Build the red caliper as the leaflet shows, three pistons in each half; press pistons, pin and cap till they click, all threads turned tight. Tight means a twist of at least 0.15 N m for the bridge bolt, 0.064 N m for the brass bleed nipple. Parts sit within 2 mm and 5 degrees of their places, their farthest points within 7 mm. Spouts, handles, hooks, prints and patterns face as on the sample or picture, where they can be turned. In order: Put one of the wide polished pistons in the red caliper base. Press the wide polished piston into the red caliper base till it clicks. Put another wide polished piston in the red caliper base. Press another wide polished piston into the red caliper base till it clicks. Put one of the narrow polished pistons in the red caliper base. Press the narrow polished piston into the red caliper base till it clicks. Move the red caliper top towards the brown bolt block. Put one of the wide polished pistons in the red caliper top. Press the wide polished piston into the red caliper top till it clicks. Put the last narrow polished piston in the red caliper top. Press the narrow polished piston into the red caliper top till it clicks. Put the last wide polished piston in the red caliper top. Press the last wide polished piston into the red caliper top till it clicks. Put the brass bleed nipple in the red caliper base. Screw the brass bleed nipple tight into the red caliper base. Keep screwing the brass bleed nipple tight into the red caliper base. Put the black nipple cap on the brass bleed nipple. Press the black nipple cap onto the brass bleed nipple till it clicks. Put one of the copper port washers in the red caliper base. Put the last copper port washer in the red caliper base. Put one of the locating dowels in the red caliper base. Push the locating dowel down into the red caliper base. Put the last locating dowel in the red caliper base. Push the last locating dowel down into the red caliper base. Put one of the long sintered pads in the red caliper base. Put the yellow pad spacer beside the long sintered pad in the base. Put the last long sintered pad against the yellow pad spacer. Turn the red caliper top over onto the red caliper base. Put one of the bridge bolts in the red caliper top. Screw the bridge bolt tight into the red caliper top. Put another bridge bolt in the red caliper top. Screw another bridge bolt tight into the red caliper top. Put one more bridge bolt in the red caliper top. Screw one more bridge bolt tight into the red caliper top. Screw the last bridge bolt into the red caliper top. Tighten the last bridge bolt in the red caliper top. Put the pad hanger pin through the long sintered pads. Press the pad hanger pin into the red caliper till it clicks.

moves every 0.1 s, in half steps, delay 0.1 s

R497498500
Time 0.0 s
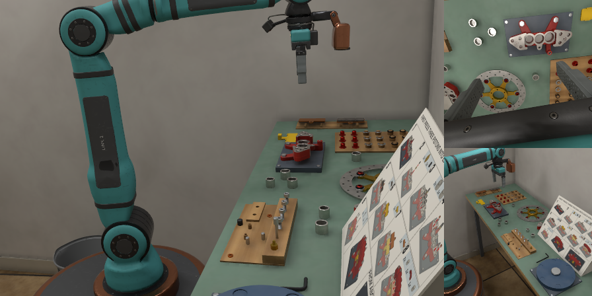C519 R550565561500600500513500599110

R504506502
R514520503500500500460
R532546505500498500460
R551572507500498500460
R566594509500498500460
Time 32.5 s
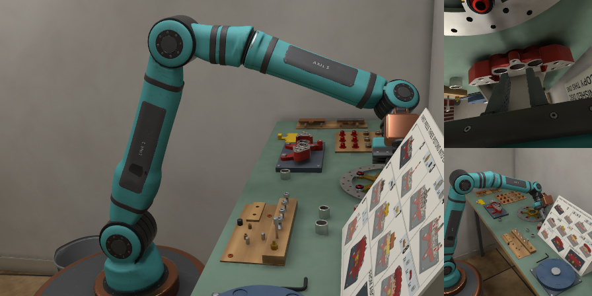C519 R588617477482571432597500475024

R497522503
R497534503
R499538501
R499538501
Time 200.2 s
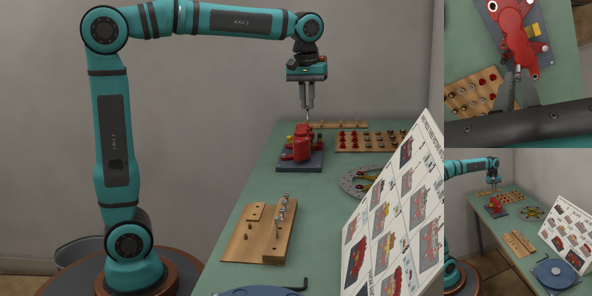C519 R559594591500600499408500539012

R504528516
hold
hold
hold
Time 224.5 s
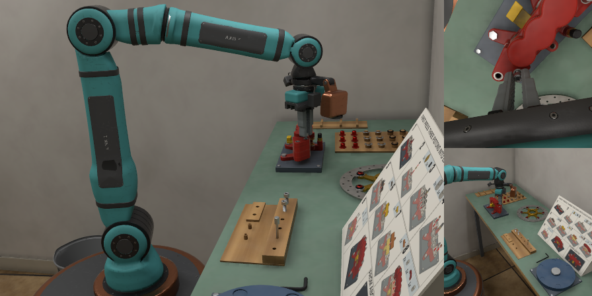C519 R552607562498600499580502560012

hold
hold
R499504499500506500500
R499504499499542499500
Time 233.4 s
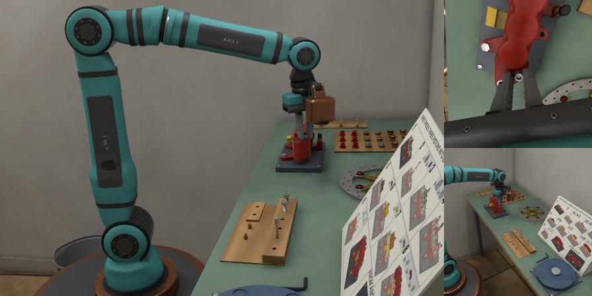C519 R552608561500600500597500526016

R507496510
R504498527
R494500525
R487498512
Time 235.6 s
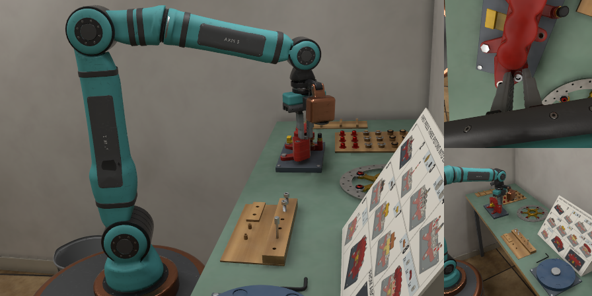C519 R552608562500600500597500523015

R499498496500512500485
R499498499
hold
hold
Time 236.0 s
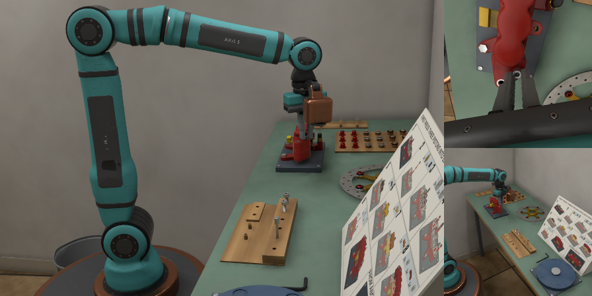C519 R552607561500600500599500516010

R497498500500504500500
R497498500500534500500
R494498500500568500500
R494498500500596500500
R494498500500600500500
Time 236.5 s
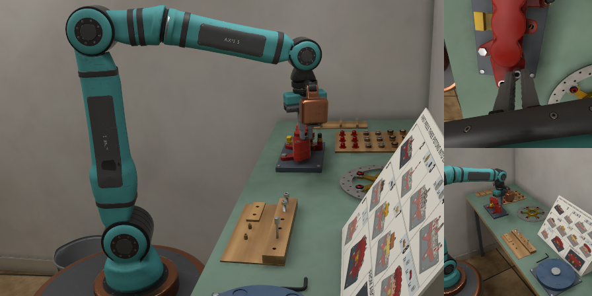C519 R552607561500600500600500492010

R494498500500572500500
hold
hold
hold
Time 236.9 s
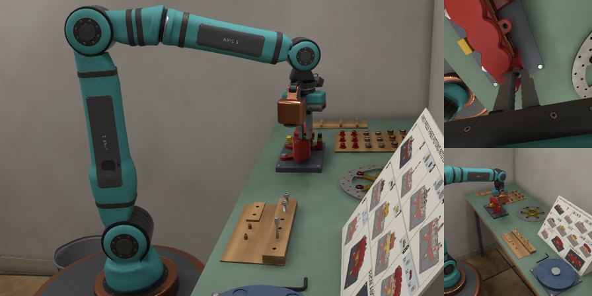C519 R551607561500600500589500455010

hold
R499498499500500500510
R499498499500500500504
hold
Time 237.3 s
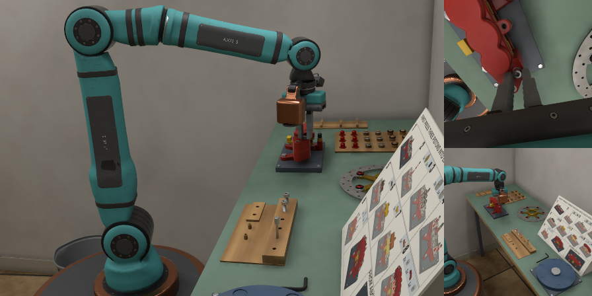C519 R551607561500600500589500454014

hold
R499498501500494500500
R500498500500460500500
R500498500500422500500
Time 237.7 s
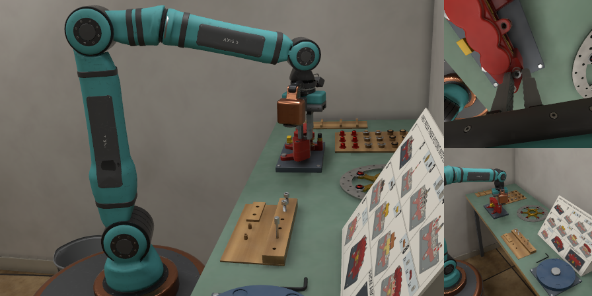C519 R551608561500600500591500460014

R501498499500392500500
R503498500500382500500
R504498502500380500500
R504498502500386500500
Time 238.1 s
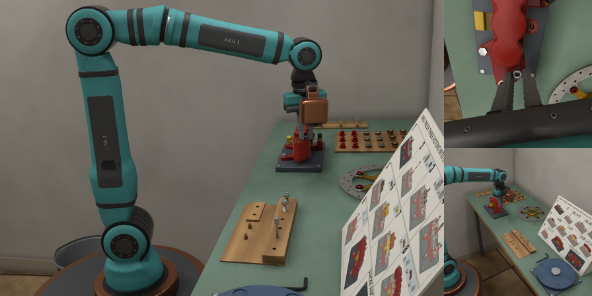C519 R552608561499600500597501524014

R501498501500418500500
R500496500500458497486
R497496500
R497496500501498499500
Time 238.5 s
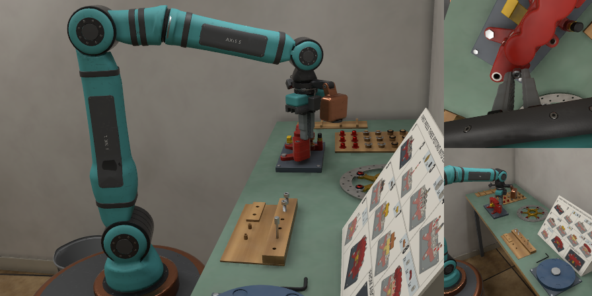C519 R552608561500600500583500556011

R497496500500500500500
R497496500500506500500
R496496498500540500500
R494496497500578500500
R493496498500608500500
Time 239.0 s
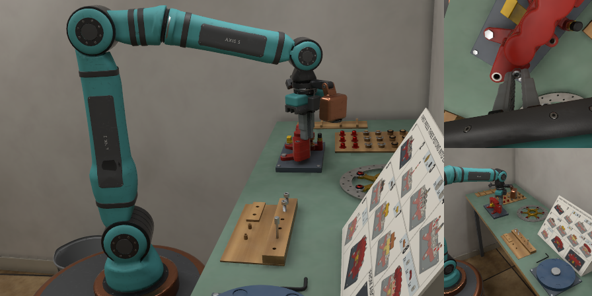C519 R552608561500600500588500547011

R493496498500618500500
R492496500500620500500
R493496501500614500500
R494496500500582500500
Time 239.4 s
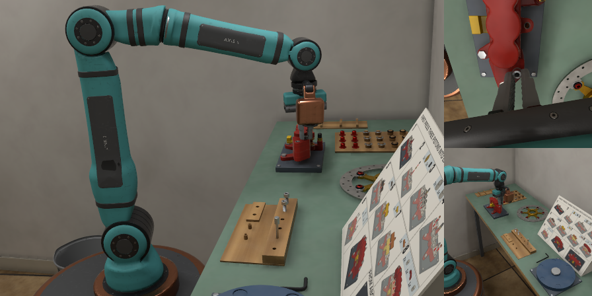C519 R551608561500600500598500480011

hold
hold
hold
hold
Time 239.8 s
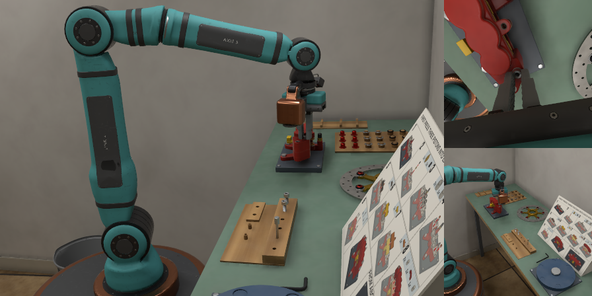C519 R551608561500600500589500454011

R497496500500500500510
R497496500500500500503
R499496499500494500500
R501498499500460500500
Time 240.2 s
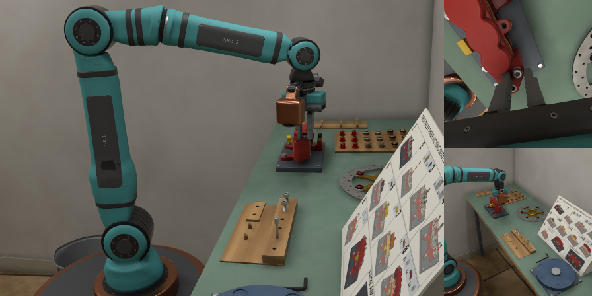C519 R551607561500600500589500455014

R503498500500422500500
R503498500500394500500
R503498500500384500500
R503498500500380500500
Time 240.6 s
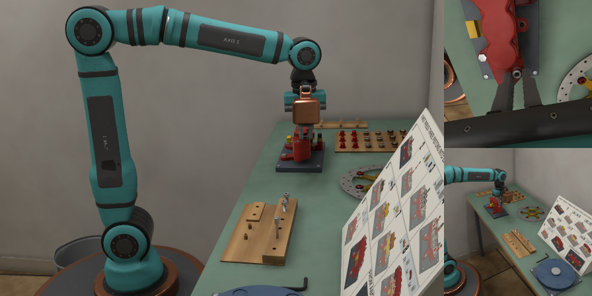C519 R552607561500600500600500505014

R503498500500386500500
R501498501500418500500
R499498501500458500486
hold
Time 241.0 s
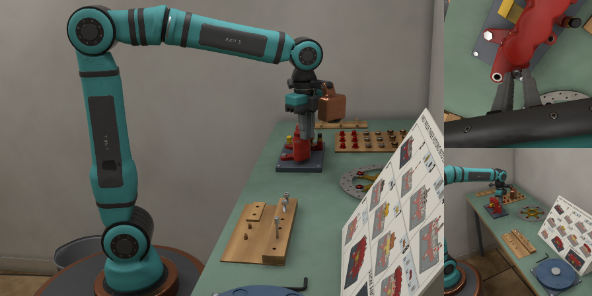C519 R552608561500600500583500555014

hold
hold
R497498500500506500500
R496498498500540500500
R496498498500578500500
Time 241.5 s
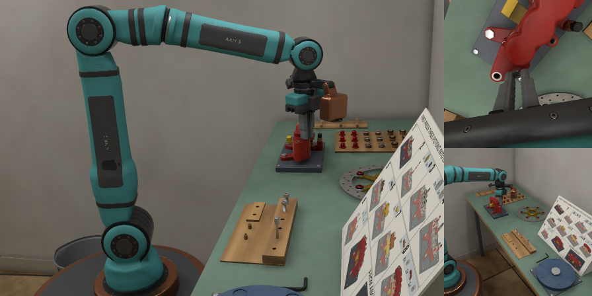C519 R552607561500600500584500554010

R493498498500606500500
R493498498500616500500
R493498501500618500500
R493498501500614500500
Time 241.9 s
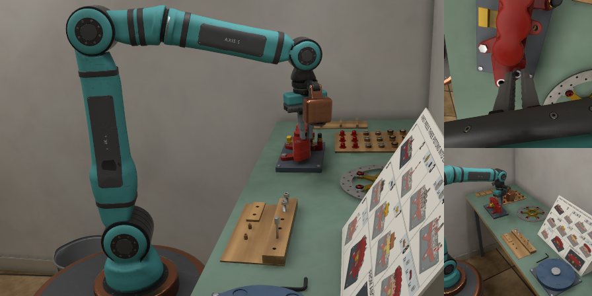C519 R552607561500600500600500497010

R496498501500582500500
hold
R497498500500516500500
hold
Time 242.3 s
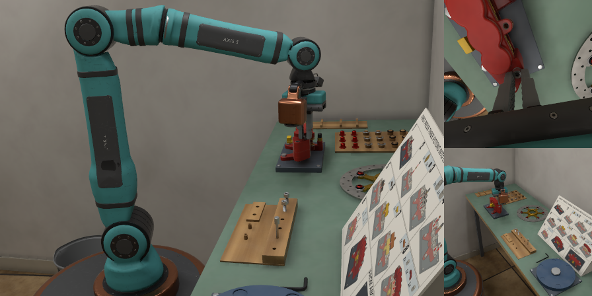C519 R551607561500600500590500456011

hold
hold
R499498499500502500510
R499498499500502500508
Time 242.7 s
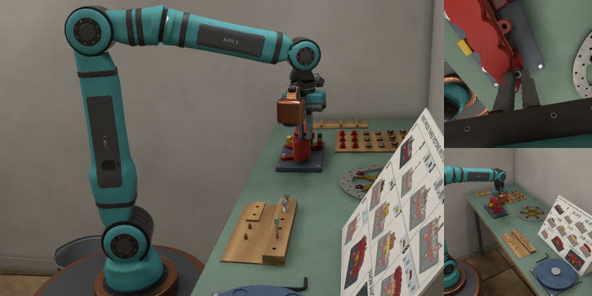C519 R551607561500600500589500455011

hold
hold
R497490500
R497474500
R493460487500498500500
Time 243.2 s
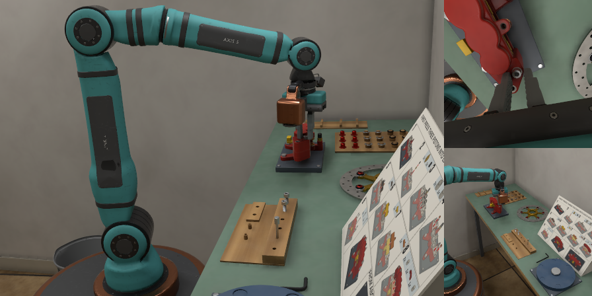C519 R551607561500600500589500454019

R485452461500496500500
R475466427500494500500
R466488397500492500500
R460510380500490500500
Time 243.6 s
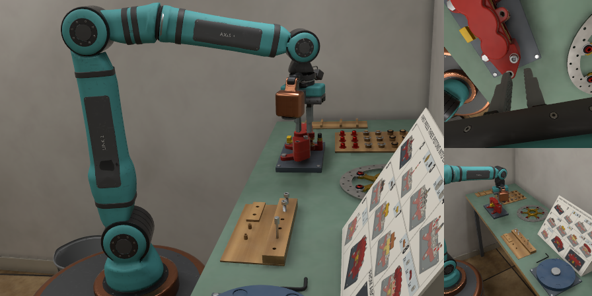C519 R549601554500600500590500456019

R456522373500490500500
R456526370499490499500
R456526370499490499500
R455526369497490500500
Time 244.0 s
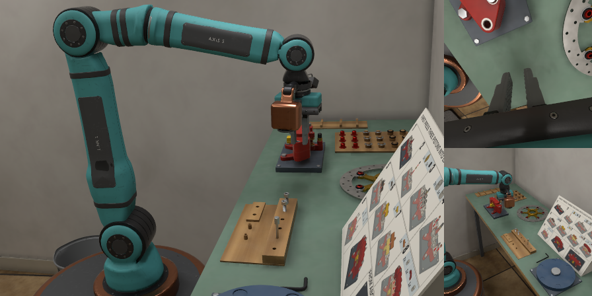C519 R542604532500600501592500462019

R456526370497488500500
R456526370497488500500
R455526372499490501500
R455526372499490501500
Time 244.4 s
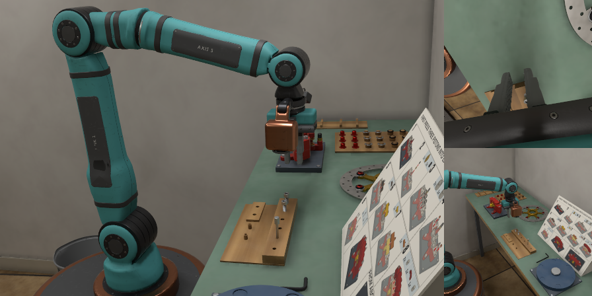C519 R534609511500600501595500468019

R458526375497490500500
R463522389497490500500
R471516414
R481510446
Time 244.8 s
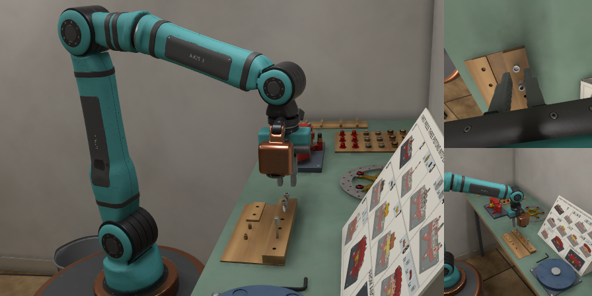C519 R528613490500600501596500474019

R489504474
hold
hold
hold
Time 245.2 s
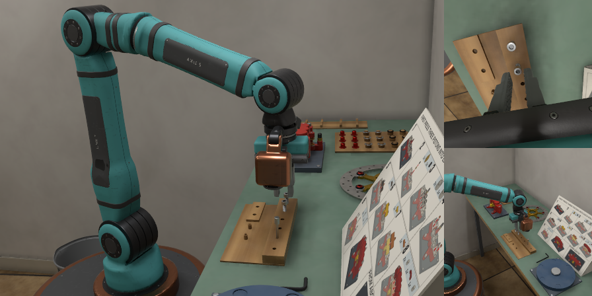C519 R526614485500600500597500474019

R499498501500498500500
hold
R499502501
R499512501
R499522501
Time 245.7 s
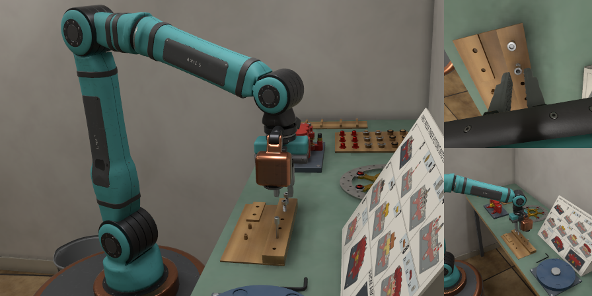C519 R526615485500600500597500475019

R499526501
R499522501
hold
hold
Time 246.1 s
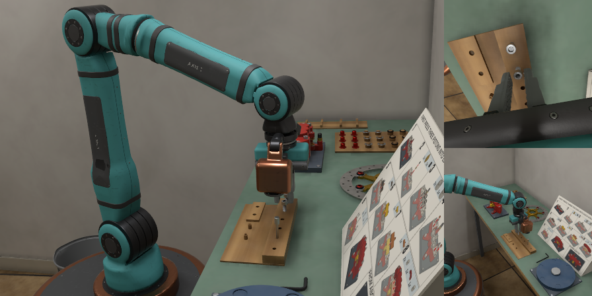C519 R526619485500600500597500475019

hold
R499498501500500500481
hold
hold
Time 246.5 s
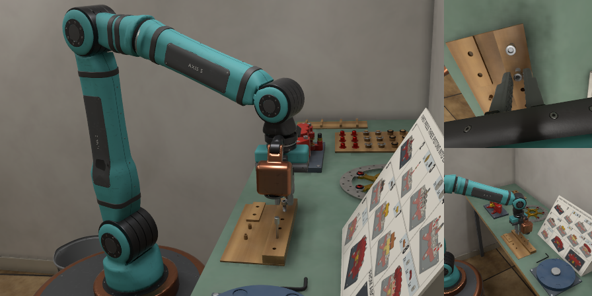C519 R526619485500600500597500475012

hold
R499496501
R499482501
R499462501
R500426506
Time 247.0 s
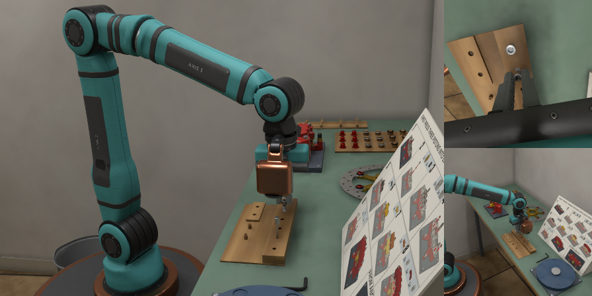C519 R526617485500600500597500475012

R502402517499498499500
R510404551499492499500
R521428588500486500500
R528458619501482501500
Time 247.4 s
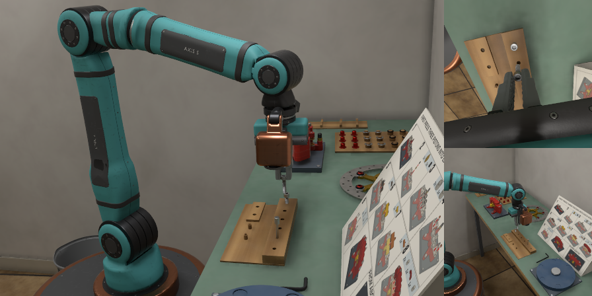C519 R528602492500600499598500479012

R532476632503480500500
R532482635501478499500
R531486636501478499500
R532486638501478499500
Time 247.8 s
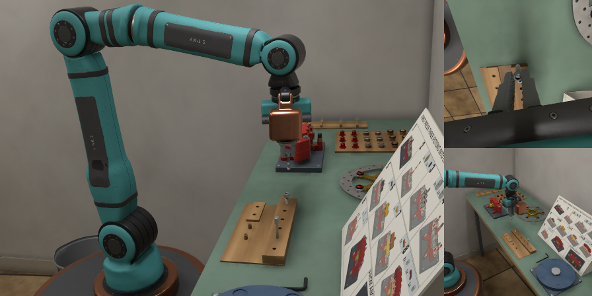C519 R534599514500600499600500491012

R532486638501478499500
R532486638503478500500
R532486635503478500500
R534486637503478500500
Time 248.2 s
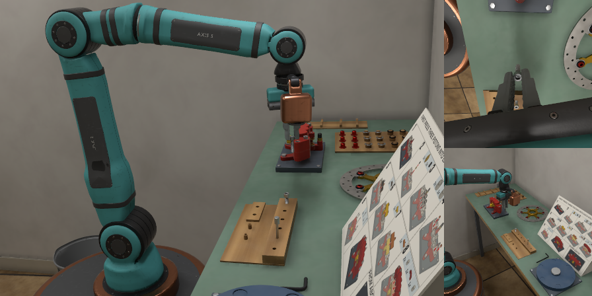C519 R539597537500600499600500504012

R534486637501478499500
R532486638501478499500
R532486638501478499500
R534486637503478500500
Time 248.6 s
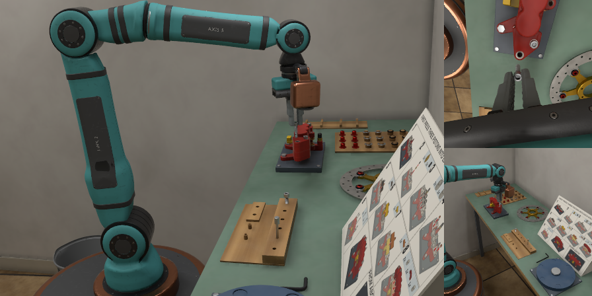C519 R545594560500600499599500516012

R534486637501478501500
R534486637501478501500
R532488635501478499500
R531496631501480499500
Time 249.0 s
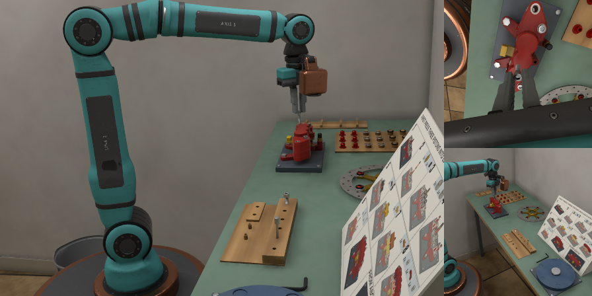C519 R551592583500600499596501529012

R528508619503482500500
R521524585503488500500
R510536545503492500500
R503530514
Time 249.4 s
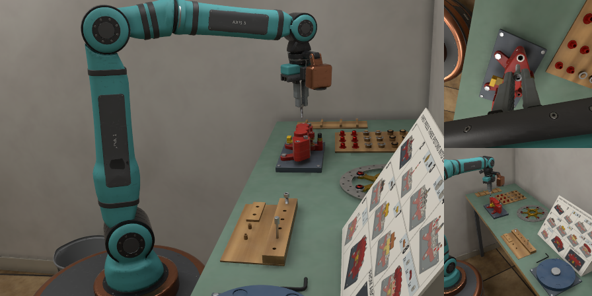C519 R556595599500600500593500537012

hold
hold
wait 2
R500502497
R503504497
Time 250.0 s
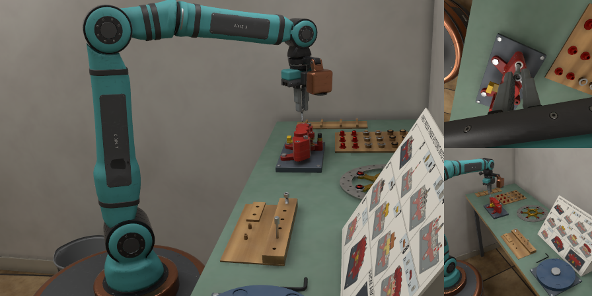C519 R556598600500600500593500538012

R503506497
hold
R499508499
R497518497
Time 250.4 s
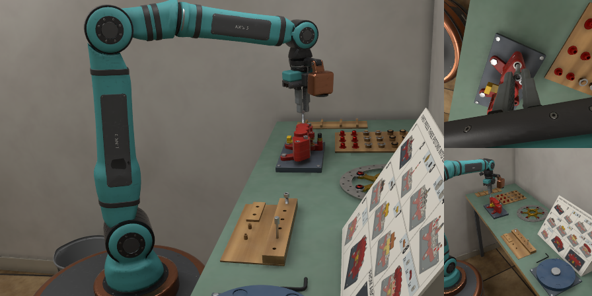C519 R556599599500600500593500538012

R497530497
R499536499
R497534500
R497530500
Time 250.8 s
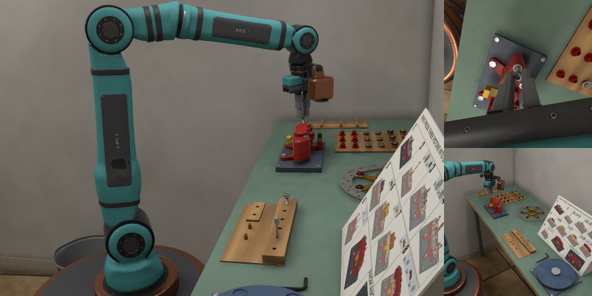C519 R556604599500600500593500538012

R497518500
R499508499
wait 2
R499504499
R497502500500508500500
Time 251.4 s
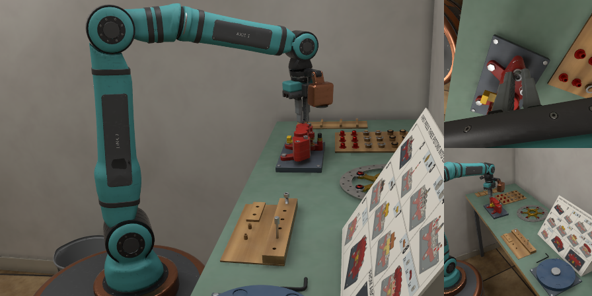C519 R556607599500600500593500538012

R497502500500544500500
R497502500500578500500
R497502500500572500500
R497502500500544500510
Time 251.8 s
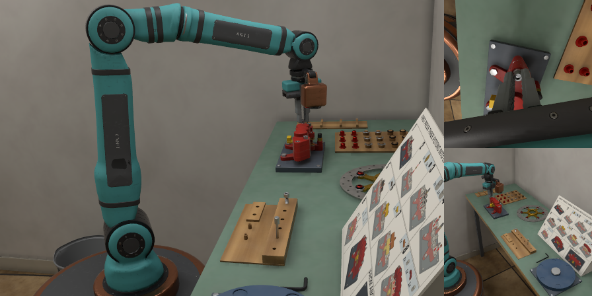C519 R556607599500600500600500506012

hold
R499502501
R497500508500500500500
R498498516
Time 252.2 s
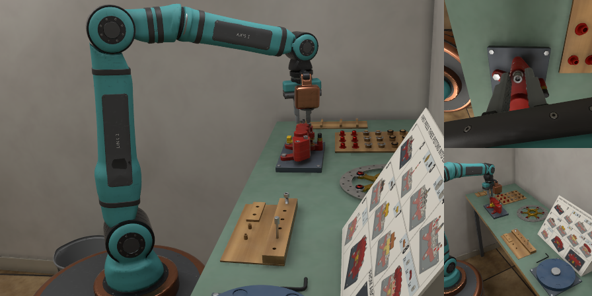C519 R556607600500600500600500499022

R495500515500500500493
R494498506
R490498484
R489496466
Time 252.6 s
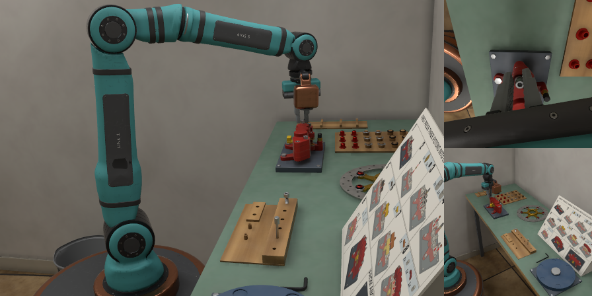C519 R556608601500600500600500499015

R496496467
R506496480
R511496509
R512498530
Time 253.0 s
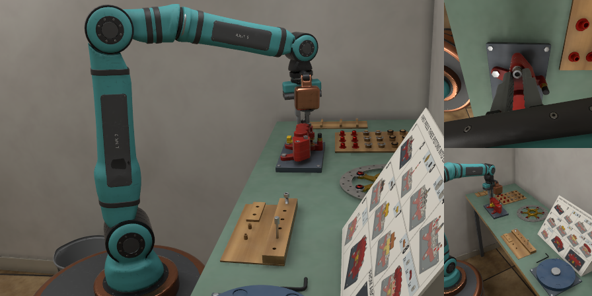C519 R556607598500600500600500499015

R499498531
R491498517
R486498488
R485498467
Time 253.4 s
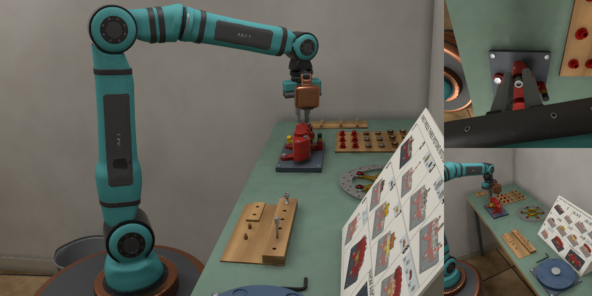C519 R556608601499600500600501499015

R496496467
R506496480
R511496509
R511498531
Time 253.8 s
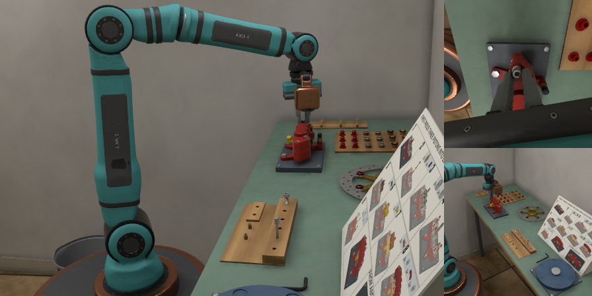C519 R556607598500600500600500499015

R499500531
R491498517
R486498488
R485498467
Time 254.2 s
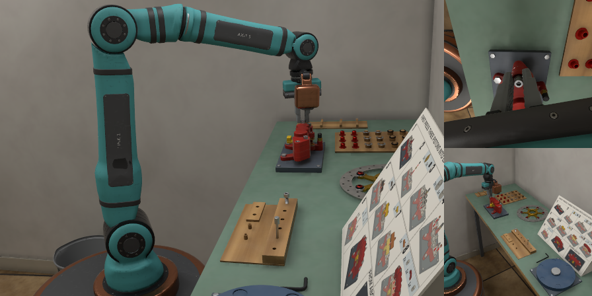C519 R556608601499600500600501499015

R496496467
R506496480
R511496509
R511498531
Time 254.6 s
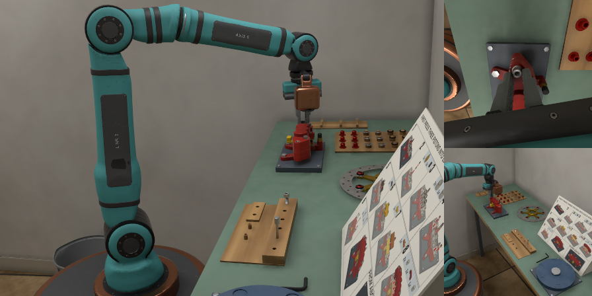C519 R556607598500600500600500499016

R499500531
R491498517
R486498488
R485498467
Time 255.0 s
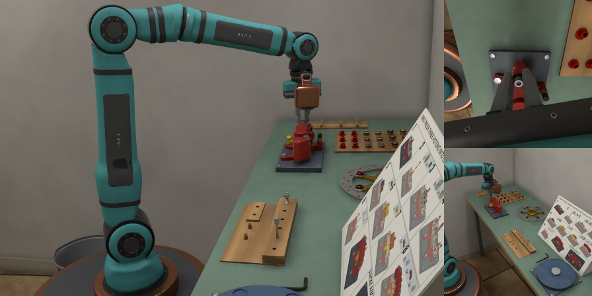C519 R556608601500600500600500499015

R496496467
R506496480
R511496509
R511498531
